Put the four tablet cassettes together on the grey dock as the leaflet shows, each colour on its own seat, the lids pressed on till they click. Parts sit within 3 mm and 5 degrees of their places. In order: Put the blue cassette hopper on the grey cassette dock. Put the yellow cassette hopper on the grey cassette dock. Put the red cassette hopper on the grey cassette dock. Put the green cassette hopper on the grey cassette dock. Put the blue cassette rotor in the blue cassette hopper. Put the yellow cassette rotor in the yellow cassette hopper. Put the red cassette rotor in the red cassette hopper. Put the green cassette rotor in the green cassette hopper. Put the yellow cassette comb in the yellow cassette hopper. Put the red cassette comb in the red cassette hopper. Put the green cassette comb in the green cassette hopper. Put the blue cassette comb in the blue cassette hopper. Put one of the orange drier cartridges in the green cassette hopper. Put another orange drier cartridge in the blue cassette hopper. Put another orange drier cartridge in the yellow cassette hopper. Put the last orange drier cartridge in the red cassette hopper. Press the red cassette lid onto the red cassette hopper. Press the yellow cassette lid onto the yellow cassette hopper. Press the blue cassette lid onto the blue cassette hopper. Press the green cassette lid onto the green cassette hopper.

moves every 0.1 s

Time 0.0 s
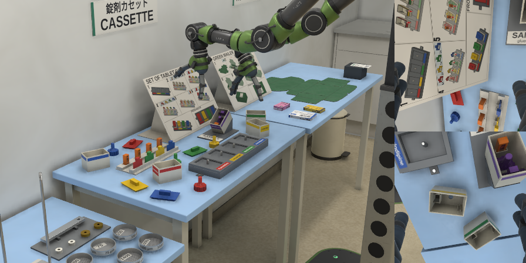C520 R553661817500600500423500564126t500425646i512574647m488574647e620580806 L491647806463588530568548444126t500575645i512426647m488426647e566584744

R502499500 L502499500t500499500i500501500m500501500
L502499496t500491500i500509500m500509500
L503500490500499500500t500488500i500512500m500512500
L505502480500494500500t500489500i500511500m500511500
L508504470501487501500t500489500i500511500m500511500
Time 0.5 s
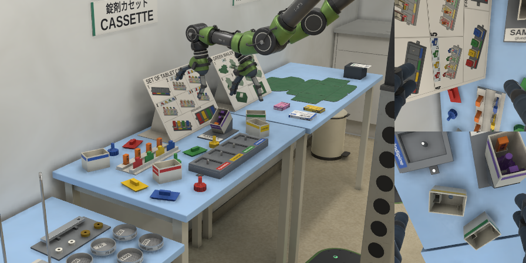C520 R553661817500600500423500564126t500425646i512574647m488574647e620579806 L491648802462588529570548447107t500563646i512439647m488439647e568586742

L509506463502477500500t500489500i500511500m500511500
L509508460503469500500t500489500i500511500m500511500
L509509461503463497500t500496500i500503500m500503500
L508510464503460494500t500479499i500516500m500516500
L507510467502458491500t500497500i500502500m500502500
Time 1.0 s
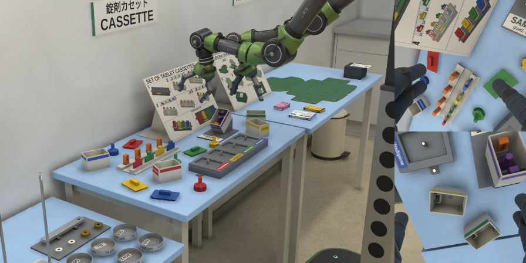C520 R553661817500600500423500564126t500425646i512574647m488574647e619579806 L494652786455589512588546487072t500544646i512454647m488454647e575595732

L506510470502457489500t500479498i500517499m500517499
L506510471503457487500t500507500i500496500m500496500
L506510471504458487500
L505510471505458487500i500492500m500492500
L505510471505457487500
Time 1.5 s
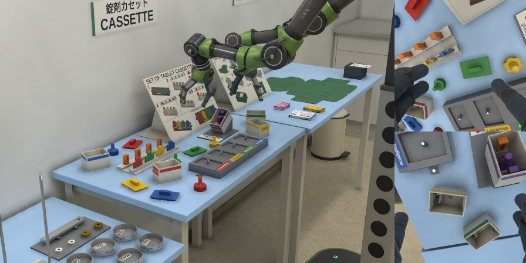C520 R553661817500600500423500564126t500425646i512574647m488574647e619579807 L496656773471596493585529545078t500548646i512453647m488453647e574596727

L505511471506457488500
L505511470507457489500
L506512469508458490500
L506512467508458491500
L507513465508459492500
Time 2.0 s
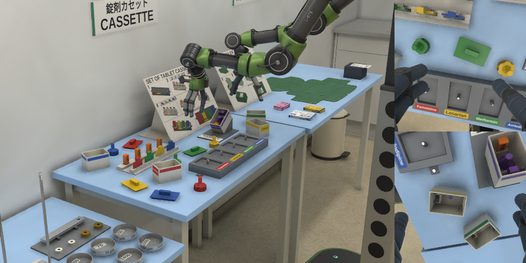C520 R553661817500600500423500564126t500425646i512574647m488574647e619579806 L498661762491599492549512586080t500549646i512452647m488452647e576599719

L507514462508460494500
L508515461507464496500
L508515460506470497500
L508513464504479498500
L506509471502488499500
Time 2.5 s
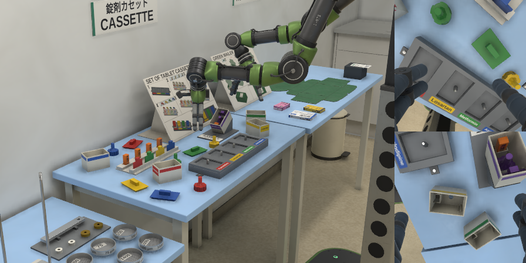C520 R553661817500600500423500564126t500425646i512574647m488574647e619579807 L501668744501600500501500600080t500549646i512452647m488452647e585604710

L504505482
L503502491
R502499500
hold
hold
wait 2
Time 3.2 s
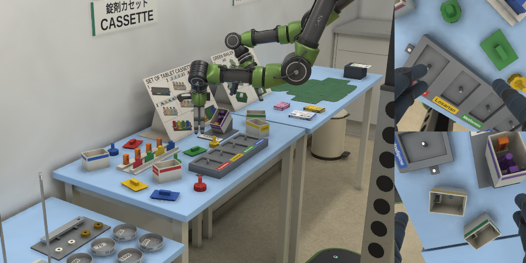C520 R553661817500600500423500564126t500425646i512574647m488574647e619579807 L502669741501600500498500600080t500549646i512452647m488452647e587604708

L502499500
L503498500
hold
hold
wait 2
B501505497
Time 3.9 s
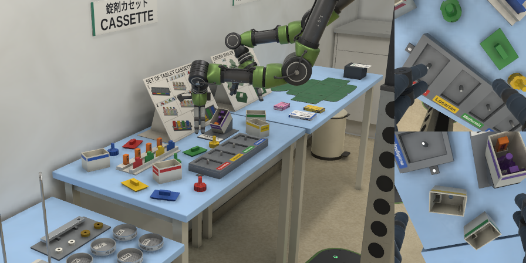C520 R553661817500600500423500564126t500425646i512574647m488574647e619579807 L502669741501600500498500600080t500549646i512452647m488452647e588605708

B503512493
B505520489
B506528485
B508536481
B510542477
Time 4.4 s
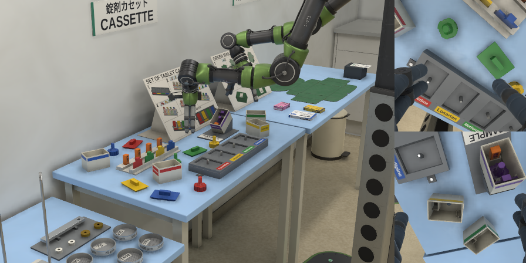C520 R548661815500600500426500567126t500425646i512574647m488574647e613579801 L494669741500600500503500600080t500549646i512452647m488452647e577605705

B511547474
B512552471
B513556469
B514559467
B515561466
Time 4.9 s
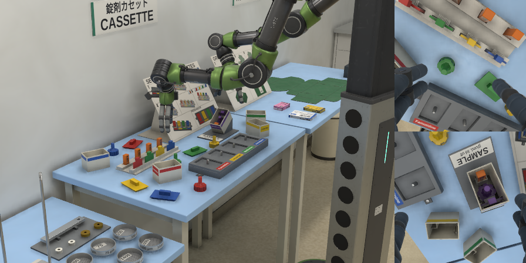C520 R532661810500600500435500576126t500425646i512574647m488574647e597579790 L469669743501600500515500599080t500549646i512452647m488452647e550605698

B515562466
B515561466
B515560467
B514558468
B513555470
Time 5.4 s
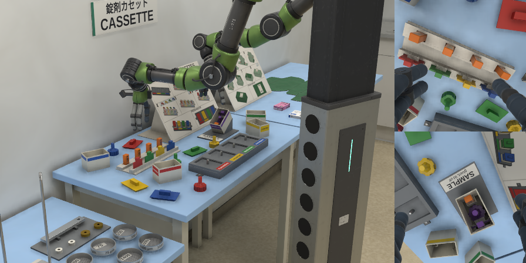C520 R516661807500600500444500583126t500425646i512574647m488574647e577579779 L446669748501600500526500597080t500549646i512452647m488452647e519605693

B512550472
B511545475
B509539478
B507532482
B505524486
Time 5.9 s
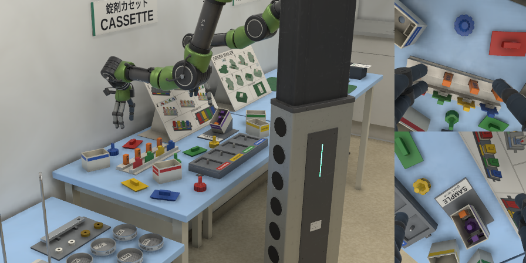C520 R503661806500600500452500588126t500425646i512574647m488574647e563579772 L428669754501600500535500594080t500549646i512452647m488452647e497605692

B504517491
L503498500 B502509495
hold
hold
hold
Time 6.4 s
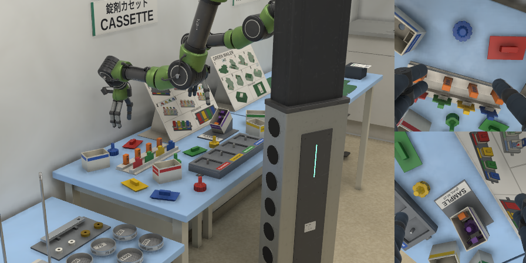C520 R502661807500600500453500588126t500425646i512574647m488574647e560580771 L427669755501600500536500593080t500549646i512452647m488452647e493605693

hold
hold
hold
hold
hold
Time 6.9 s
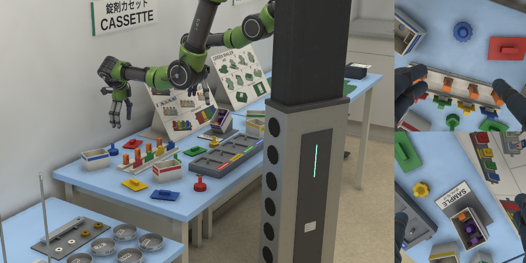C520 R502661806500600500453500588126t500425646i512574647m488574647e559579771 L426669755501600500536500593080t500549646i512452647m488452647e493605693

hold
L499499496500499500500t500501500i500499500m500499500
L493501490500498500500
L486505482500493500500
L480508475500487500500
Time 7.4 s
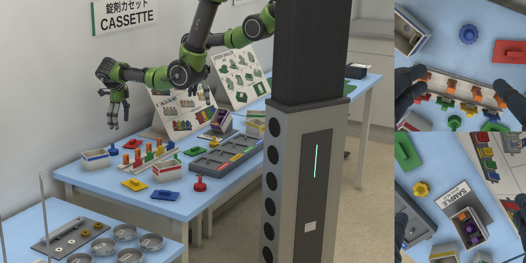C520 R502661806500600500453500588126t500425646i512574647m488574647e560579771 L423670752501600500532500595081t500550646i512452647m488452647e492604692

L476512469500478501500
L473514466500472501500
L473517465500467501500
L473518466500465501500
L475519468500464501500
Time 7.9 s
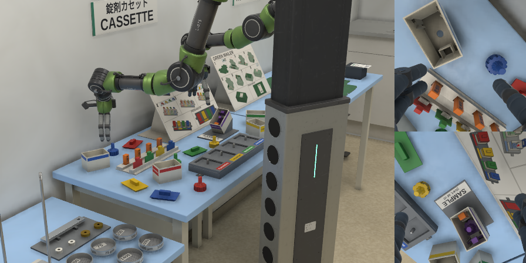C520 R502661806500600500453500588126t500425646i512574647m488574647e560579771 L412677739501600500494500600081t500550646i512452647m488452647e492605688

L476519470500464501500
L480519474499467501500
L483517478499471501500
L489514485499479501500
L493511490500486501500
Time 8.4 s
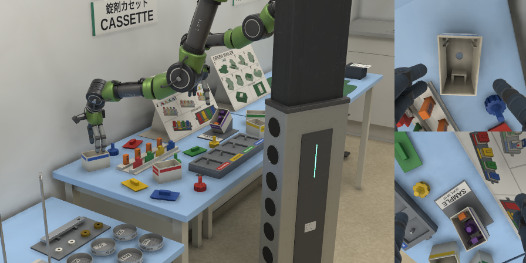C520 R502661806500600500453500588126t500425646i512574647m488574647e560579771 L403685728500600500449501586081t500550646i512452647m488452647e491605686

hold
hold
L501500499
hold
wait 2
L501504499t500496500i500504500m500504500
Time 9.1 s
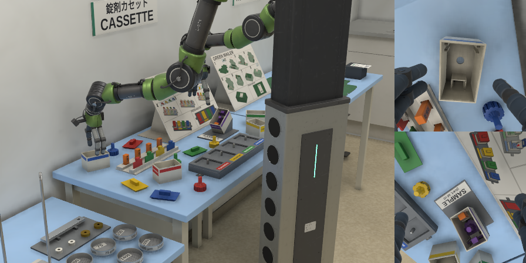C520 R502661806500600500453500588126t500425646i512574647m488574647e560579771 L403687727500600500446500584081t500550646i512452647m488452647e491605686

L501510499
L501516499i500504500m500504500
L501518500t500496500i500504500m500504500
L500516500t500496500i500505500m500505500
L501511500t500496500
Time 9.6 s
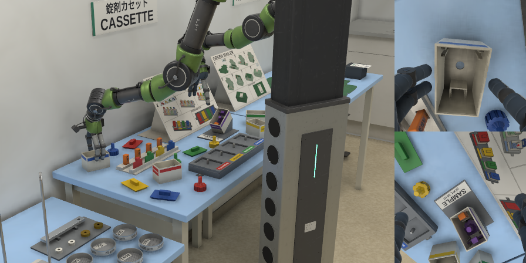C520 R502661806500600500453500588126t500425646i512574647m488574647e560579771 L402693727500600500446500584068t500543646i512458647m488458647e488604687

L501506499t500495500i500505500m500505500
Li500505500m500505500
Lt500495500i500505500m500505500
Lt500495500i500505500m500505500
L502495500t500495500i500505500m500505500
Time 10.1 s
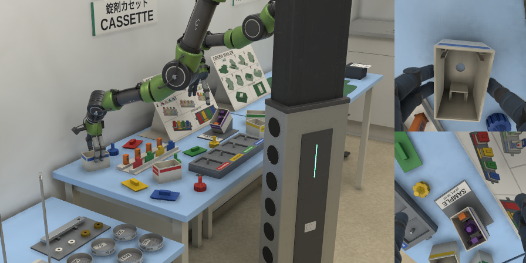C520 R502661806500600500453500588126t500425646i512574647m488574647e560579771 L402695727500600500446500584057t500538646i512464647m488464647e487604687

L502490500t500499500i500505500m500505500
L505482501t500496499i500503499m500503499
L510475503500501500500t500491498i500506499m500506499
L524468508500503500500t500485497i500509498m500509498
L538463514500505500500i500510498m500510498
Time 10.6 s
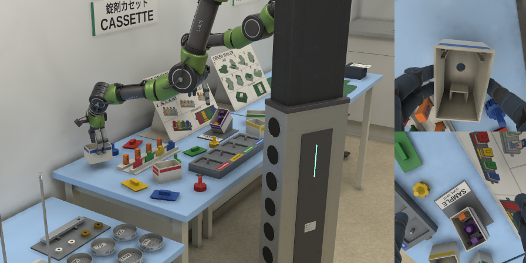C520 R502661806500600500453500588126t500425646i512574647m488574647e560579771 L405687728500600500447500585053t500536645i512465647m488465647e493606686

L553464519500507500500t500486497i500511498m500511498
L562468523500509500500
L568474525500510500500
L570480526500512500500
L571484526500513499500
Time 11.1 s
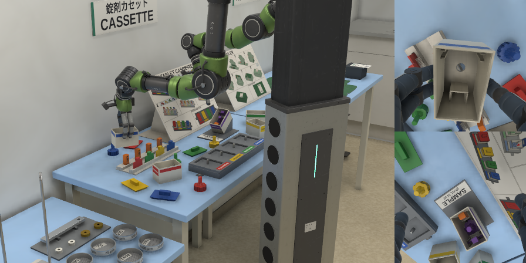C520 R502661806500600500453500588126t500425646i512574647m488574647e559579771 L433674739499600499460500592053t500535645i512465647m488466647e513609680

L571488527500514499500
L571490527500515499500
L571492527501516499500
L571494526501517499500
L571495526501518499500
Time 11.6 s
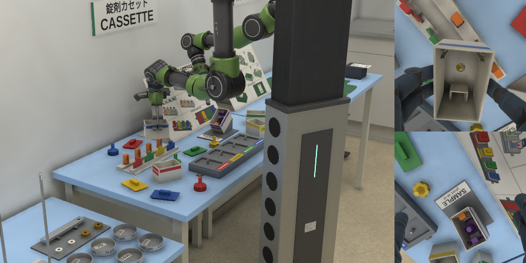C520 R502661806500600500453500588126t500425646i512574647m488574647e559579772 L462671751499600499482500598053t500535645i512465647m488466647e524608670

L570497526500519499500
L570498526500520500500
L570500526501520499500
L570501526501520499500
L570502527501519499500
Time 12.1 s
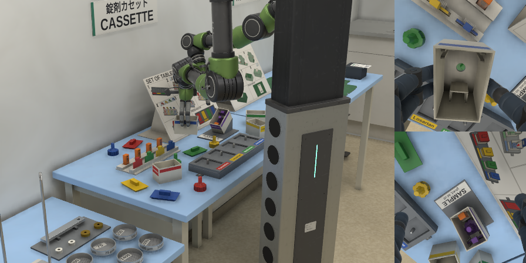C520 R502661806500600500453500588126t500425646i512574647m488574647e559579772 L492670762499600500510501599053t500535645i512465647m488466647e523608664

L570502527500519499500
L570504527500518499500
L570505527500518499500
L571507528501517499500
L572508528501516499500
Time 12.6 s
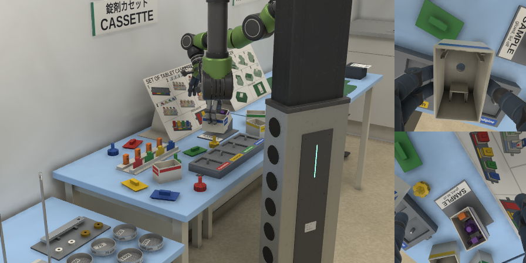C520 R502661806500600500453500588126t500425646i512574647m488574647e559579772 L521672773499600500535501594053t500535645i512465647m488466647e517609669

L572510528501515499500
L571511527500514499500
L565514525500512499500
L556516521500510499500
L540516515500507499500
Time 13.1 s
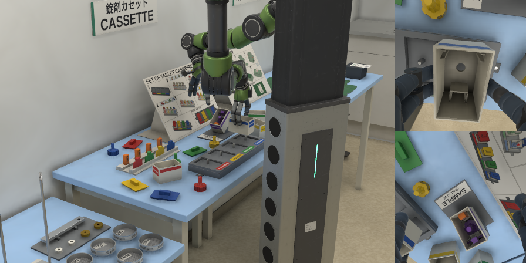C520 R502661806500600500453500588126t500425646i512574647m488574647e559579771 L547678783499600499552501586053t500535645i512465647m488466647e518609684

L525514510
L512509505
L505505501
hold
hold
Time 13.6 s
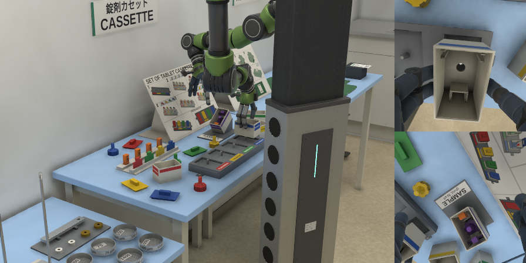C520 R502661806500600500453500588126t500425646i512574647m488574647e559579771 L552682785500600499554501584053t500535645i512465647m488466647e520608689

hold
hold
hold
L500500500
hold
hold
L500499500
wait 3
L501501498
L501504498500501501500
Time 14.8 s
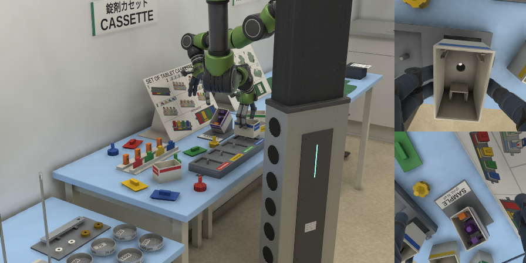C520 R502661806500600500453500588126t500425646i512574647m488574647e559579771 L552682785500600500554500584053t500535645i512465647m488466647e520608689

L501509498
L500513499
L500515499499500500500
L500513499
L501510499
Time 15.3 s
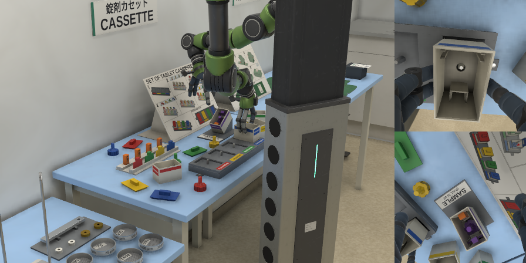C520 R502661806500600500453500588126t500425646i512574647m488574647e559579771 L552687785499600499554501584053t500535645i512465647m488466647e520608691

L501507499
hold
hold
hold
L502502497500500500500
hold
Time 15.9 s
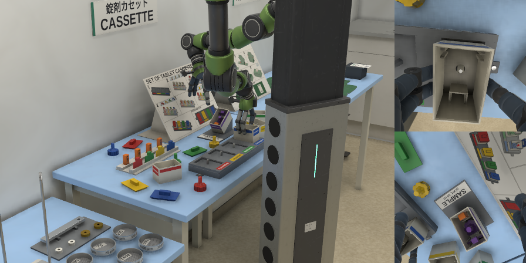C520 R502661806500600500453500588126t500425646i512574647m488574647e559579771 L551688786499600499554501584053t500535645i512465647m488465647e520608691

hold
L502495497
L502487497
L502481498
L501480499
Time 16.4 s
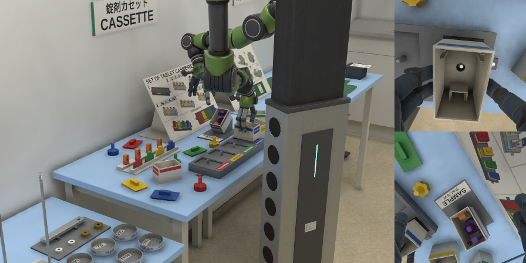C520 R502661806500600500453500588126t500425646i512574647m488574647e559579771 L552685785499600499554501584053t500535645i512465647m488465647e520608690

L501486499
hold
hold
hold
L501500500
L501503500500499501500
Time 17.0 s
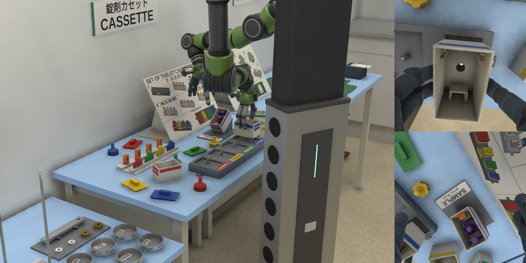C520 R502661806500600500453500588126t500425646i512574647m488574647e559579771 L552682785499600499554501584053t500535645i512465647m488465647e520608689

L501508500
L500513500
L500514500
L500513499
L501510499
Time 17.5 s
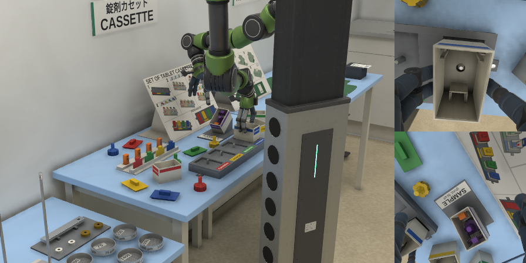C520 R502661806500600500453500588126t500425646i512574647m488574647e559579771 L551687785498600499554502584053t500535645i512465647m488465647e520608691

L501507499
hold
hold
hold
L501500499
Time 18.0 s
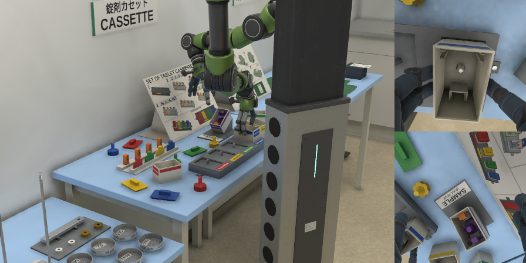C520 R502661806500600500453500588126t500425646i512574647m488574647e559579771 L552689785498600499554502584053t500535645i512465647m488465647e521608691

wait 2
Rt500508500i500492500m500492500 L500499499t500494499i500506499m500506499
Rt500512500i500488500m500488500 Lt500501500i500501500m500501500
Rt500511500i500489500m500489500 L501498500t500501500i500498500m500498500
Rt500510499i500490499m500490499 L501498500t500502500i500497500m500497500
Rt500511500i500489500m500489500 L501496500t500503500i500496500m500496500
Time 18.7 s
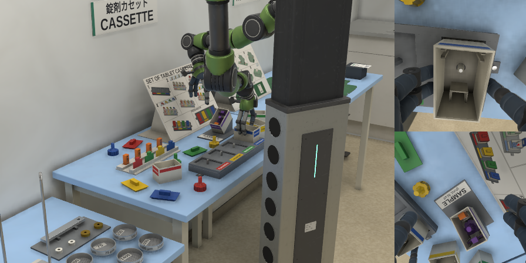C520 R502661806500600500453500588105t500438646i512560647m488560647e559579771 L552689785499600499554502584057t500537645i512463647m488463647e521608691

R500499500501500501500t500511500i500489500m500489500 L500492499500501500500t500508500i500492500m500492500
R499502505503501504500t500506500i500496500m500496500 L498484496500504500500t500512500i500489500m500489500
R499506511506502508500t500521499i500484500m500484500 L495477493501509500500
R507510515510500512500t500503500i500498500m500498500 L489474486501519501500
R517512517513496514500t500520498i500484499m500484499 L484476480502528501500
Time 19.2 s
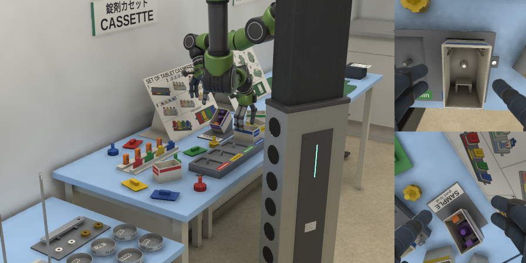C520 R501662809495600504454494589072t500456646i512546647m488546647e563583770 L550683784499600499559501581079t500549645i512453647m488453647e519608688

R530513516515489515500t500492500i500505500m500505500 L480479477503535502500t500501501
R539514515517484515500 L476483477503538503500i500499500m500499500
R546514513518478513500 L473486478504540504500
R548513510519474510500 L471489480504540505500
R549512506518471505500 L469492481504540506500
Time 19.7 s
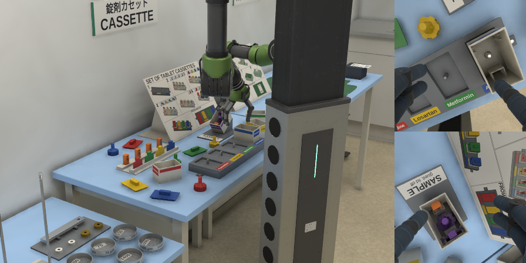C520 R515668816471593522442465573081t500451646i512548647m488548647e586600757 L541675775496600505591502541082t500550646i512451647m488451647e517609679

R549512503516470501500 L467494483505539507500
R547512501514469497500 L464496483505539508500
R546513500512468494500 L462498483505538509500
R544513498510467491500 L460499482505537510500
R543514498508467488500 L459500479505535511500
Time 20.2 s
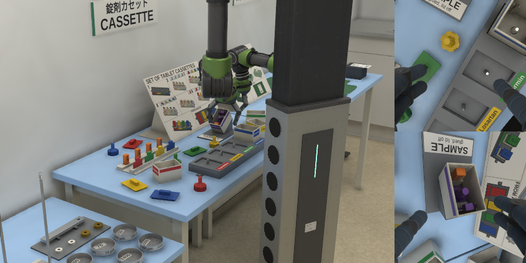C520 R536674818460588525415454527082t500450646i512549647m488549647e601607745 L524673768491598518597513481082t500550646i512451647m488451647e517609675

R541514498507466486500 L457502476505533512500
R539514499505466484500 L456503473505531512500
R537514499503466483500 L455504467503529512500
R536514500501467481500 L455505462502526512500
R534513502500467479500 L455506456500523511500
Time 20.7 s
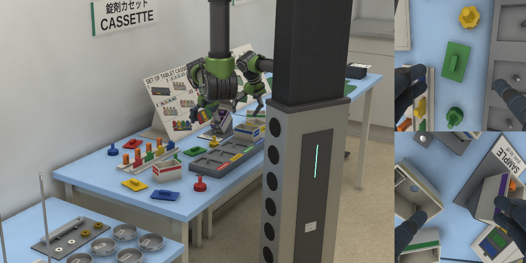C520 R553680818471595513406474479082t500450646i512549647m488549647e606608740 L505675756486595530576529442082t500550646i512451647m488451647e519608666

R532512503498468478500 L456508451498520510500
R528511503497471480500 L458508446495517508500
R524510503496476482500 L460509443492514506500
R518508502497483487500 L463509440490512504500
R512507500497490491500 L465510438489510501500
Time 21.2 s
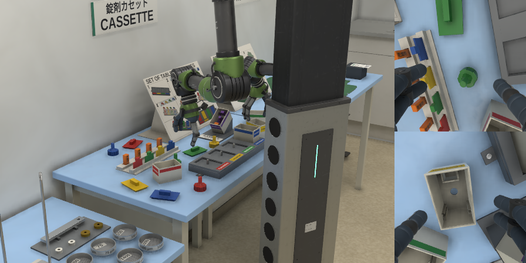C520 R565685819496600502418497443082t500450646i512549647m488549647e604608742 L487678734485595527556531423082t500550646i512451647m488451647e528606658

R507504499498495495500 L467512436490508499500
L469513436491506498500
R501500499 L474514440493504498500
L479515448494503498500
L486514462496502499500
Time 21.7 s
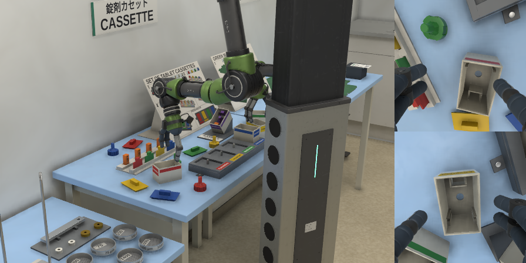C520 R567686819500600500420500440082t500450646i512549647m488549647e604608743 L475684708491598517549519415082t500550646i512451647m488451647e537605661

L491513476
L495508488
hold
L499501498
hold
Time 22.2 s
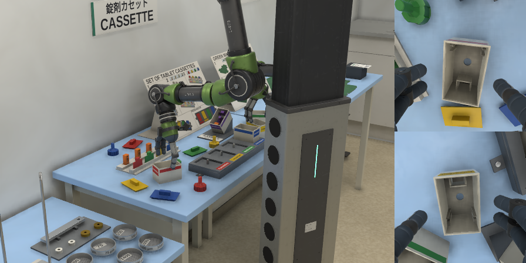C520 R566686819500600500420500440082t500450646i512549647m488549647e604608743 L473687702491598515548518414082t500550646i512451647m488451647e539605663

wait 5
R501499499
hold
hold
hold
R501505500t500504500i500496500m500496500
R501511500
R501517500t500504500
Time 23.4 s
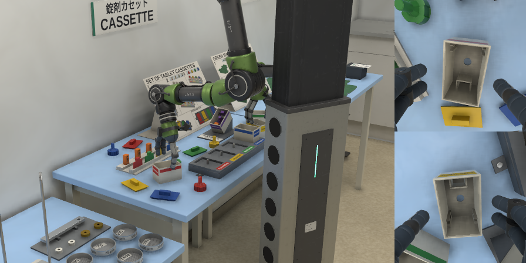C520 R567688819500600500420500440076t500453646i512546647m488546647e604607743 L473687702491598515548518414082t500550646i512451647m488451647e539605663

R500519500t500505500i500496500m500496500
R501517500t500505500i500496500m500496500
R501513500t500505500i500496500m500496500
R501507499t500505500i500496500m500496500
Rt500505500i500495500m500495500
